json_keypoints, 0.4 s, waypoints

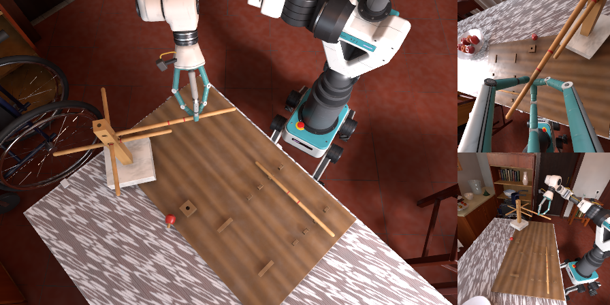R 550 -288 254, 43 32 -84, -57 -63 -53, 5, tips 0 -17 199, 3 3 198, -5 3 198. Base. Camera 875 24 1083, -31 -19 -93, -53 85 0
{"arm": {"points": [497.8, -326.4, 355.3, 557.2, -280.0, 261.0, 542.8, -296.0, 247.5], "thumb": [0.0, -16.9, 198.5], "index": [3.1, 2.9, 198.2], "middle": [-5.3, 3.1, 197.6]}, "base": [0.0, 0.0, 0.000]}

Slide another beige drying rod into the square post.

{"arm": {"points": [589.6, -420.2, 354.8, 649.3, -374.6, 260.4, 634.8, -390.5, 247.0], "thumb": [0.0, -5.2, 195.1], "index": [-10.2, -8.6, 191.2], "middle": [8.2, -4.5, 191.5]}, "base": [0.1, 0.2, 0.000]}
